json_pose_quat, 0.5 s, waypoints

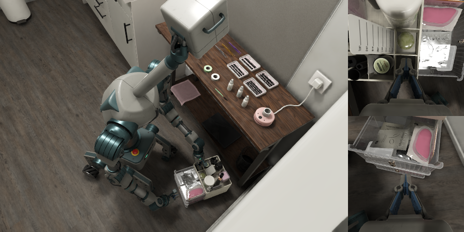R 411 -114 124, 37 61 -70, 86 -51 1, 0. L 479 113 168, 26 -26 -93, -71 -71 0, 0. Base. Camera 535 -558 1772, -20 51 -84, 91 41 3
{"right": {"position": [0.411, -0.114, 0.124], "rotation": [0.188, -0.799, -0.460, -0.338], "gripper": 0.000}, "left": {"position": [0.479, 0.113, 0.168], "rotation": [0.071, 0.908, -0.376, 0.172], "gripper": 0.000}, "base": [0.000, 0.000, 0.000]}

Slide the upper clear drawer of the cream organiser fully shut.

{"right": {"position": [0.430, -0.096, 0.123]}, "left": {"position": [0.480, 0.113, 0.162]}}
